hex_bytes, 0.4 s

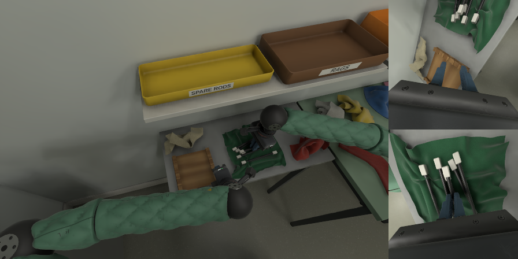R 242 723 354, -8 100 -3, -35 0 94, 6. L 79 675 220, -8 79 61, 37 59 -71, 34. Base. Camera 748, -2 85 52, 100 3 0

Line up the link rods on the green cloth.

8078087747F87B47FFF6B800800800800800800B0A800800800
